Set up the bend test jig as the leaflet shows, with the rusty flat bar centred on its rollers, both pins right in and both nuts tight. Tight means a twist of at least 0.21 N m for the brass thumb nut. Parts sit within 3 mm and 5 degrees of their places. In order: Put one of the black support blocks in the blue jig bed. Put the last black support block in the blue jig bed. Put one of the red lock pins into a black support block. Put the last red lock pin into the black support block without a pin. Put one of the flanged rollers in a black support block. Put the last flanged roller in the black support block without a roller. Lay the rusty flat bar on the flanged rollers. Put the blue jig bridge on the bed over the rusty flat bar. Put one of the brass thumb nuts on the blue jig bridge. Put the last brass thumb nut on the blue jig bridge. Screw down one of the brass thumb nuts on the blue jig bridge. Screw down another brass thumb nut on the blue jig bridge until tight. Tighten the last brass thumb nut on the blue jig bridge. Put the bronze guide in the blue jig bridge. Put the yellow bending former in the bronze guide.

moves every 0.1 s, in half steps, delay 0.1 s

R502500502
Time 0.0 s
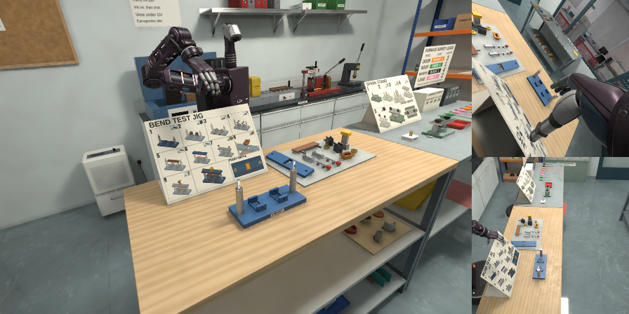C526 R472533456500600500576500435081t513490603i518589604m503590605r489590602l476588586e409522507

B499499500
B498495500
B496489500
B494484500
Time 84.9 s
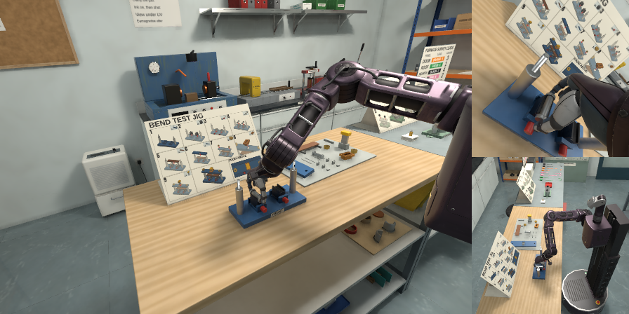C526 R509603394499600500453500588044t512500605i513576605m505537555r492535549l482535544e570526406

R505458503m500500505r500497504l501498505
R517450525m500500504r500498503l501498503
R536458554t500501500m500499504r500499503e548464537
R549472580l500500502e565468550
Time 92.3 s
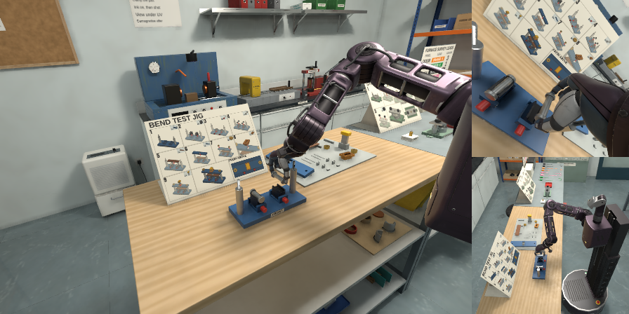C526 R528597404500600500452500588034t512506604i513568605m505538553r491535548l482534543e586517417

hold
hold
R501498496500502500500
hold
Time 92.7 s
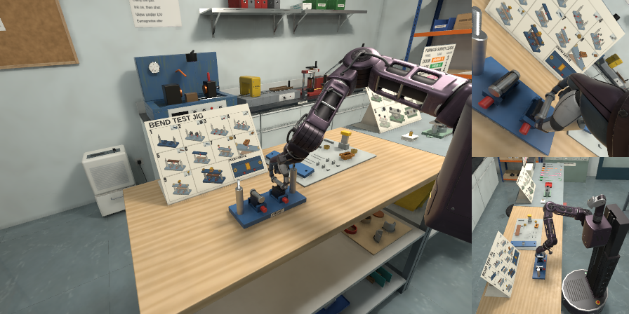C526 R528599404500600500453500588034t512506604i513568605m505538553r491535548l482534543e585518417

hold
R500508498502500502500
R500516498504500501500
R500518498
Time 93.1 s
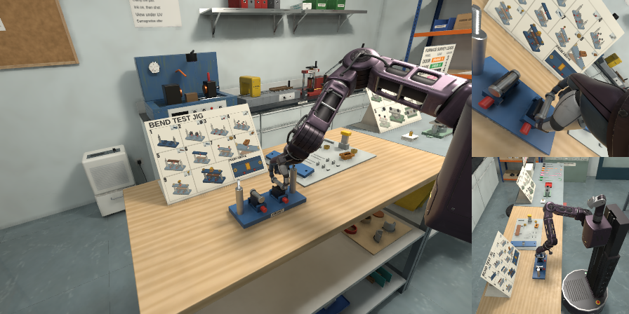C526 R528600404499600501453499588034t512506604i513568605m505538553r491535548l482534543e584520417

R500516498
R502512498
R501510496
hold
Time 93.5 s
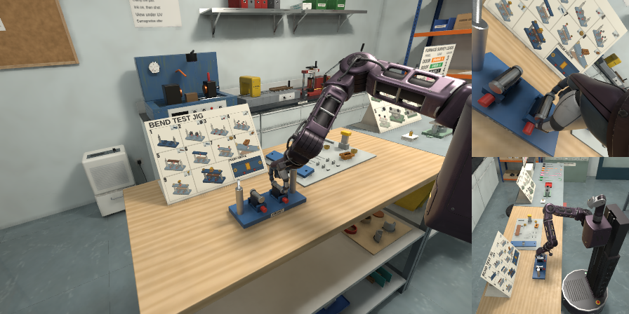C526 R528603404499600501453499588034t512506604i513568605m505538553r491535548l482534543e584522417

hold
R500500498t502509500l500501500
hold
hold
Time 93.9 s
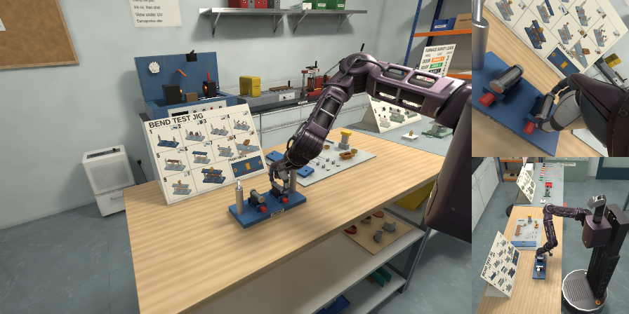C526 R528603404499600501453499588034t513506604i513568605m505538553r491536548l482535543e583522417

Rt502508500i500494500
Rt501503501i500501501m500499502
Rt500494501i499511501m500499504r500500501l500499501
Rt500489500i500515499m500500505r501497503l501499503
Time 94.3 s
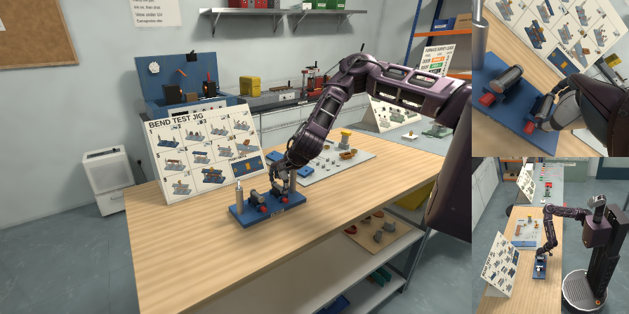C526 R528603404499600501453499588036t513505605i513572606m505537555r491536548l482535544e583522417

Rt499484498i500517497m500500505r500499505l501498505
Rt500488498i501511498m500500505l500499503
Rm500500504r500500503
Ri500502500m500500503l500500501
